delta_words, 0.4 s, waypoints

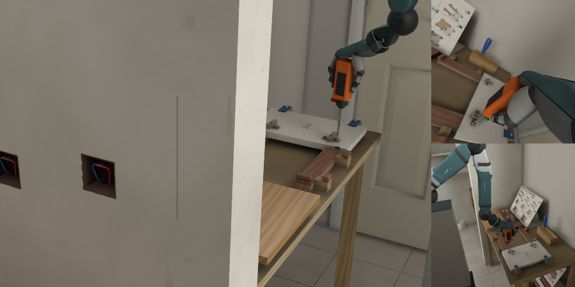R 353 626 1790, -13 99 -2, -72 -8 68, 35, tips 11 18 124, 24 68 125, 7 70 125. Base. Camera 825, 1 41 91, 100 -2 0

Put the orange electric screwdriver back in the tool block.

R left 1 down 5 near 1 tipaway 0 close 15t506541485i497479493m498479491 B500500500
